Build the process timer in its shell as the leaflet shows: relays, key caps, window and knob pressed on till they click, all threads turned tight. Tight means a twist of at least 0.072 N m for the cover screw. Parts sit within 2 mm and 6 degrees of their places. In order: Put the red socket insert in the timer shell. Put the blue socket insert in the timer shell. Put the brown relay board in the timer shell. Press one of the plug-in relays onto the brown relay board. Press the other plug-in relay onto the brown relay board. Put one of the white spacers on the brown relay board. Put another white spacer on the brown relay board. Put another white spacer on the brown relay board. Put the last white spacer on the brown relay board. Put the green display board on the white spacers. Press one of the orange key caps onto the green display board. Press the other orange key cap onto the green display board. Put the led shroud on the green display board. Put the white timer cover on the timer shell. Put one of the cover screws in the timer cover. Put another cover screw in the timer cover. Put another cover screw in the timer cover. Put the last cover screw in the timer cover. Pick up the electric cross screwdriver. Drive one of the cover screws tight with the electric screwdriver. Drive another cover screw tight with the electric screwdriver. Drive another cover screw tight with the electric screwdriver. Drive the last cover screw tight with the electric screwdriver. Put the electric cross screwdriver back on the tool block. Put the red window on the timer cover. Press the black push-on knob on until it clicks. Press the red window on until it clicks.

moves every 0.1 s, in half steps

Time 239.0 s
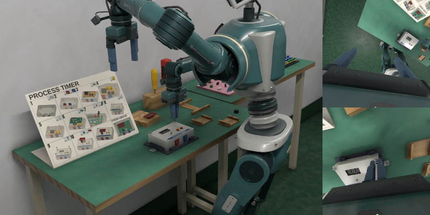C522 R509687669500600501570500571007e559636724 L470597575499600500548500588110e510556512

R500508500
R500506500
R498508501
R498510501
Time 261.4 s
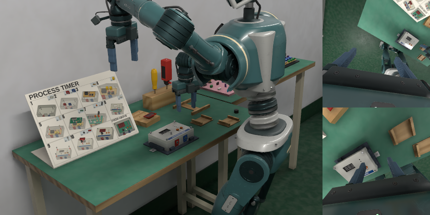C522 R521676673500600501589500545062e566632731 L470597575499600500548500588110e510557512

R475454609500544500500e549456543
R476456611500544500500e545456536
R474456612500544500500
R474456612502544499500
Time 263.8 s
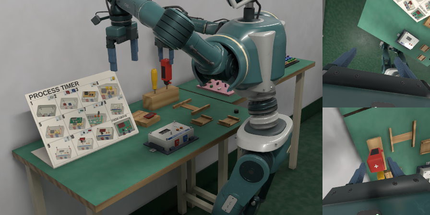C522 R502654762499600500569501428062e574612741 L470597575499600500548500588110e510556512

R500562500
R500548500
R500530500
R500516500
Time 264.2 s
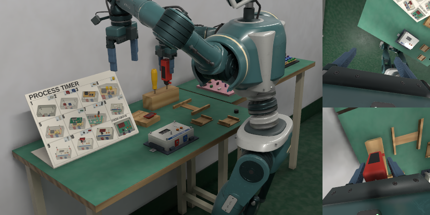C522 R503664762499600500569501428062e574616740 L470597575499600500548500588110e510556512

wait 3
R500498500500500500460
R500500500500500500460
R500500500500500500460
hold
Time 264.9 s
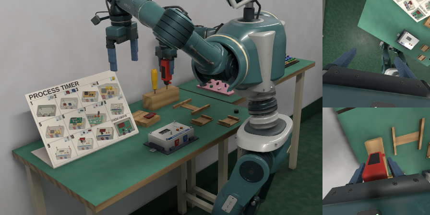C522 R503665762499600500569501428062e574617740 L470597575499600500548500588110e510556512

hold
R500500500500500500460
R500500500500500500460
R500500500500500500460
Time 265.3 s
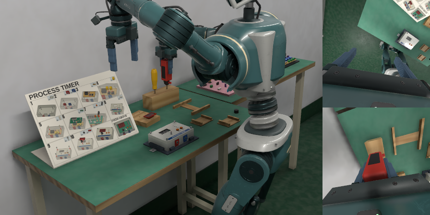C522 R503665762499600500569501428042e574617740 L470597575499600500548500588110e510556512

R500500500500500500490
R500500500500500500490
R500500500500500500490
hold
R500496500
R500488500
R500472500
R500454500
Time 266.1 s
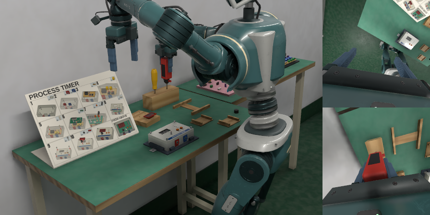C522 R502662762499600500569501428042e574616741 L470597575499600500548500588110e510556512

R500434500e497466507
R500416500
R501412483500492500500
R503424451500478500500
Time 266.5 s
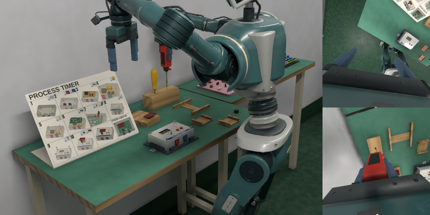C522 R503645759499600500572501431042e574609742 L470597575499600500548500588110e510556512

R506448421502468499500e510482505
R509478399501464497500e515490505
R509500387499464498500e512490504
R508508383499464498500e504488502
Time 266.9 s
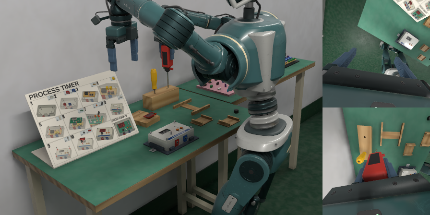C522 R504641737499600501588501452042e576606743 L470597575499600500548500588110e510556512

R510508382499464498500
R510508382497464499500
R510508382497464499500e477494493
R509508380499464498500e465488488
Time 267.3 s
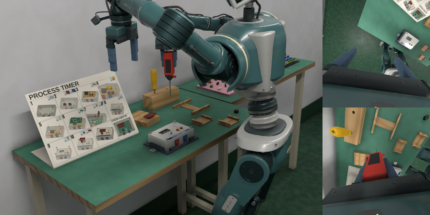C522 R506643712500600501597500478042e573605742 L470597575499600500548500588110e510556512

R509506380500464500500e454498481
R508508383500464500500e449506477
R509508384499464498500e445492475
R509508384499464498500e439482469
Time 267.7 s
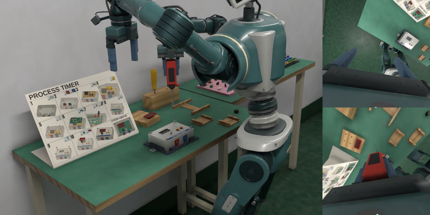C522 R508645686500600501600500505042e562604737 L470597575499600500548500588110e510556512

R508510394500468500500e438490463
R506516410498472501500e449504466
R505522439497478499500
R503524470500486500500
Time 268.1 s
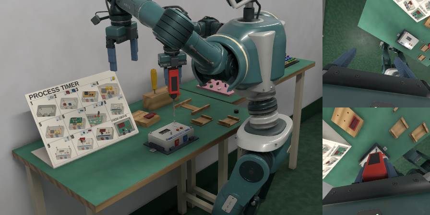C522 R509649669500600501597499524042e551604730 L470597575499600500548500588110e510556512

R501518490500492500500
R499506498
hold
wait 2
R500500500
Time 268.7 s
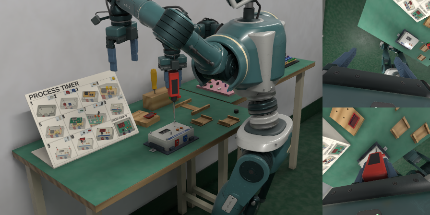C522 R509651669500600501596500526042e550606729 L470597575499600500548500588110e510556512

R500506500
R500512500
R500512500
R500512500
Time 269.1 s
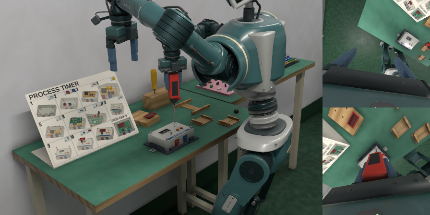C522 R509653669500600501596500526042e550607729 L470597575499600500548500588110e510556512

R500512500
R500514500
hold
hold
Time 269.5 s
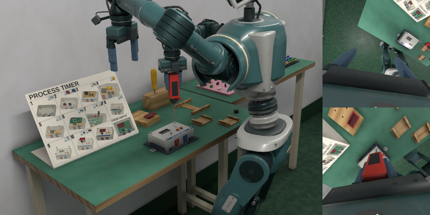C522 R509653669500600501596500526042e550607729 L471597575499600500548500588110e510556512

hold
hold
hold
hold
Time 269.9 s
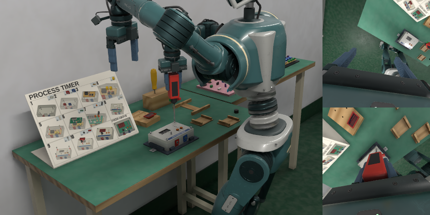C522 R509653669500600501596499526042e550607729 L471597575499600500548500588110e510556512

hold
hold
hold
R501514502
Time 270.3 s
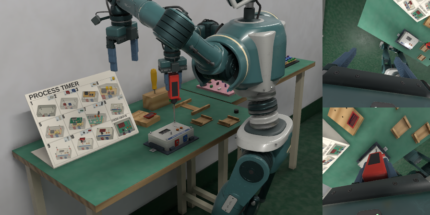C522 R509653669500600501596499526042e550607729 L471597575499600500548500588110e510556512

hold
hold
hold
hold
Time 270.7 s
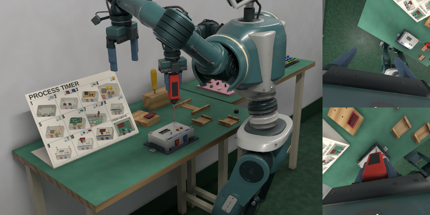C522 R509654669500600501596500526042e551607729 L471597575499600500548500588110e510556512

hold
hold
R500514500
hold
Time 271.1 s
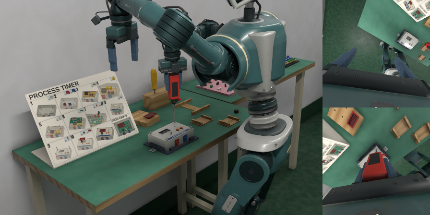C522 R509654669500600501596500526042e550607729 L471597575499600500548500588110e510556512

hold
hold
hold
R501514502
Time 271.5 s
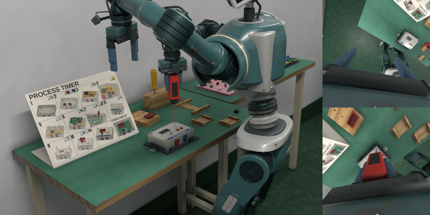C522 R509654669500600501596500526042e550607729 L471597575499600500548500588110e510556512

hold
hold
hold
hold
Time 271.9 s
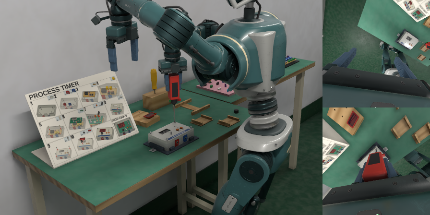C522 R509654669500600501596500527042e551608729 L471597575499600500548500588110e510556512

hold
R498514501
hold
hold
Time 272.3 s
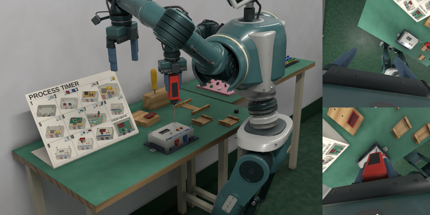C522 R509654669500600501596499528042e550608729 L471597575499600500548500588110e510556512

R501512502
hold
hold
R501514502
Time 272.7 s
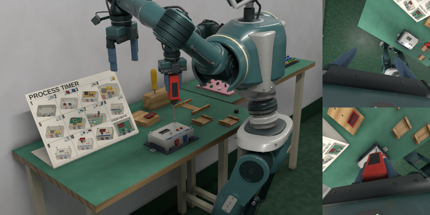C522 R509654669500600501596499528042e551608729 L471597575499600500548500588110e510556512

hold
hold
R500512500500500500500
R500508500500494500500
R500504500500494500500
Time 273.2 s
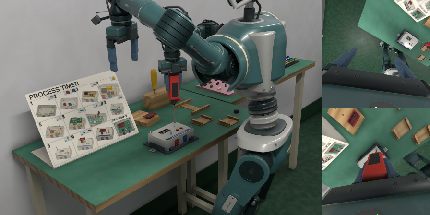C522 R509654669500600501595499530042e550608729 L470597575499600500548500588110e510556512

R501496502
R501490502
R500484500
R499486498
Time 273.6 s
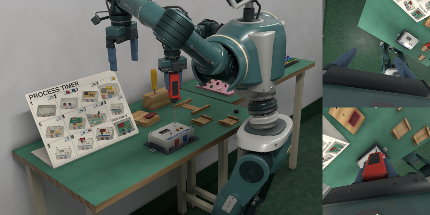C522 R509652669500600501595500531042e551607729 L470597575499600500548500588110e510556512

hold
hold
hold
R500490500
R495482496
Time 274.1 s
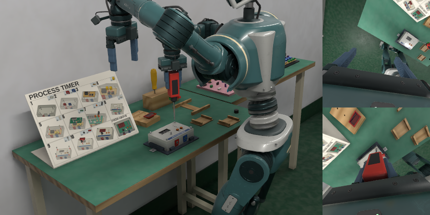C522 R509651669500600501595500531042e550606729 L470597575499600500548500588110e510556512

R481480481500502500500
R464486463
R447492448500502500500
R436496436500504500500
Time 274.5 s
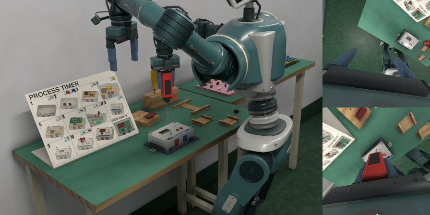C522 R500649660501600501596499530042e542605722 L470597575499600500548500588110e510556512

R432496431
R432498431499504503500
R442500439499504503500
R455502453
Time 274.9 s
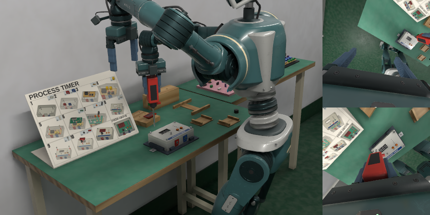C522 R486649646501600501596499527042e531604707 L470597575499600500548500588110e510556512

R472506473
R487512489500502500500e495500489
R496508498e498496497
R499502498
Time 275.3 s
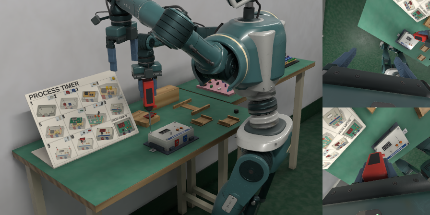C522 R483651644501600501597499526042e528604702 L470597575499600500548500588110e510556512

hold
hold
hold
R501504502498500501500
R501510502
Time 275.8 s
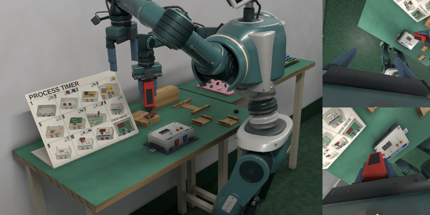C522 R483651644500600500597500526042e528604702 L470597575499600500548500588110e510556512

R501512502
R500512500
R500512500
R500514500
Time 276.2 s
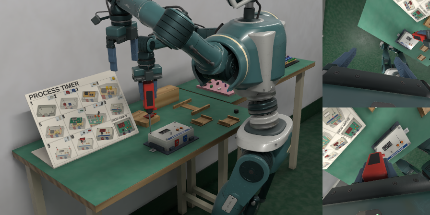C522 R483653644500600500597500526042e529605702 L471597575499600500548500588110e510556512

R500516500
hold
hold
hold
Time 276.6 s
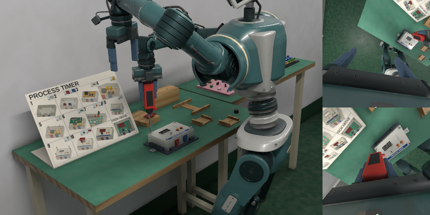C522 R483653643500600500597500526042e529605702 L471597575499600500548500588110e510556512

R501514502
hold
hold
hold
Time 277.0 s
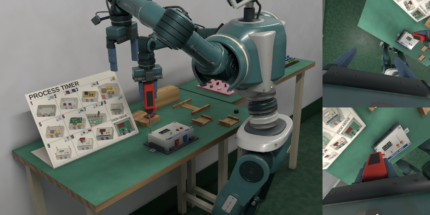C522 R483653644500600500597500526042e529605702 L471597575499600500548500588110e510556512

R500514500
hold
R500514500
R499514503500500500500
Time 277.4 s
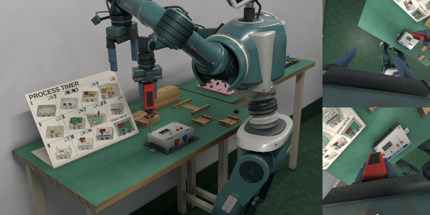C522 R483654643500600500597500526042e529605702 L471597575499600500548500588110e510556512

hold
R500516500
hold
hold
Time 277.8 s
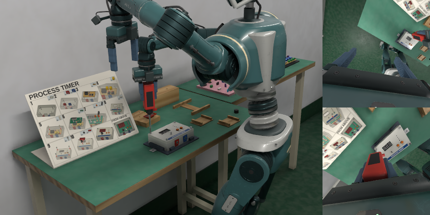C522 R484654643500600500597500526042e529606702 L471597575499600500548500588110e510556512

R499514503
hold
hold
R500514500
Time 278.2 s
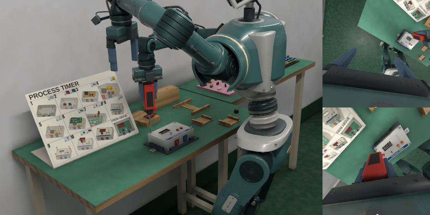C522 R483654644500600500597500526042e529606702 L471597575499600500548500588110e510556512

hold
R498514501
hold
hold
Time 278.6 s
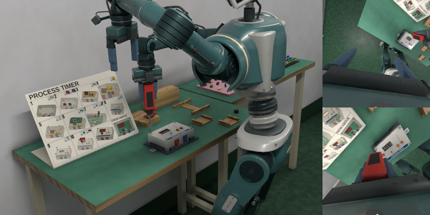C522 R483654644500600500596500526042e529606702 L471597575499600500548500588110e510556512

R500516500
hold
hold
hold
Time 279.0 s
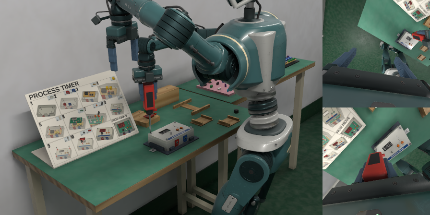C522 R483654643500600500596500527042e529606702 L471597575499600500548500588110e510556512

hold
hold
hold
hold
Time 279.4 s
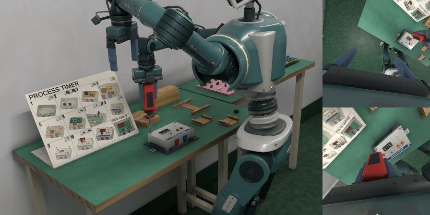C522 R483654643500600501596500528042e529606702 L471597575499600500548500588110e510556512

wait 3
R499516503
hold
hold
R499514503500498500500
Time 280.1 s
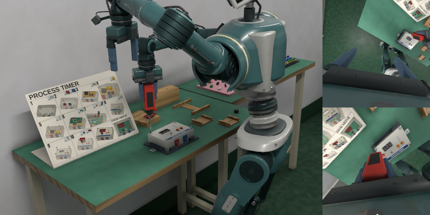C522 R484654643500600500596500528042e529606702 L471597575499600500548500588110e510556512

R498510501500494500500
R498506501500494500500
R500498500
R501492502
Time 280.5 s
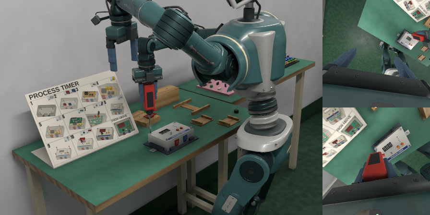C522 R484654643500600500595500531042e529606702 L470597575499600500548500588110e510556512

R501484502
R500486500
hold
hold
